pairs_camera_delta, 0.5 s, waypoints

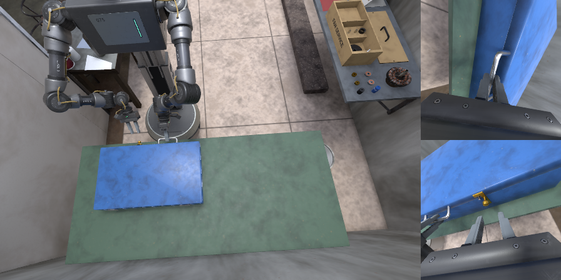R -460 -54 1301, 20 87 45, -97 12 20, 33. L -264 -8 1304, 5 91 41, 2 41 -91, 10. Base. Camera 1333, -3 -34 -94

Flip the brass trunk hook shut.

R: position x=+0 y=+0 z=+0 | L: position x=+0 y=+1 z=-1 rotation rx=+0.1 ry=+0.6 rz=+0.2 grip=-3 | base forward=+0 left=+0 turn_left=+0.0
